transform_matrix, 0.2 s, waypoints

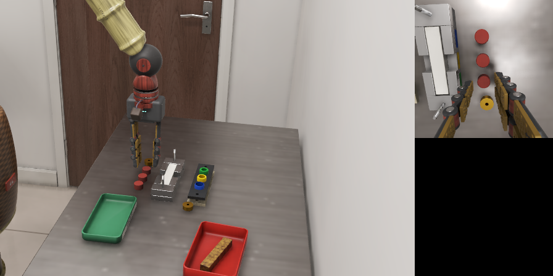R 580 29 47, 1 0 -100, -100 6 -1, 36. Camera 821 -1220 747, -6 89 -45, 99 9 5
matrix: -0.061 -0.998 0.006 0.580 -0.998 0.061 0.000 0.029 -0.001 -0.006 -1.000 0.047; gripper: 0.036

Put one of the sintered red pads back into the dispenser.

matrix: -0.058 -0.998 0.002 0.580 -0.998 0.058 -0.012 0.030 0.012 -0.003 -1.000 0.038
